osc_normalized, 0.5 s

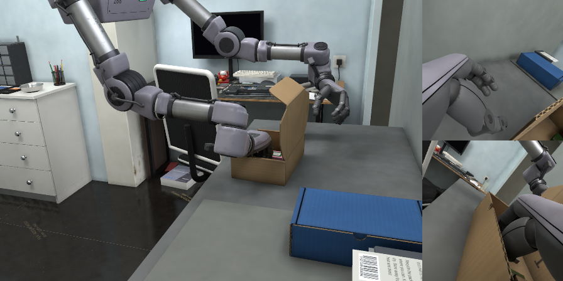R 471 -5 860, 4 48 -87, 7 87 49, 0, tips 15 43 124, 21 56 127, 5 50 125, -11 51 122, -29 52 109. L 639 155 969, -21 -79 -58, -97 26 0, 44, tips 15 -17 124, 23 -77 125, 5 -77 125, -13 -77 122, -35 -78 109. Base. Camera 799 -972 1297, -41 84 -34, 90 42 -5

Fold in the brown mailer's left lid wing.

[0.000, 0.000, 0.000, 0.000, 0.000, 0.000, 1.00, 0.000, 0.000, 0.000, 0.000, 0.000, 0.000, 0.000, 0.000, 0.000, 0.000, 0.000, 0.000, 0.000, 0.000, 0.000, -0.160, 0.002, -0.006, 0.000, 0.000, 0.000, 0.07, 0.000, 0.000, 0.000, 0.000, 0.000, 0.000, 0.000, 0.000, 0.000, 0.000, 0.000, 0.000, 0.000, 0.000, 0.000, 0.000, 0.000, 0.000]
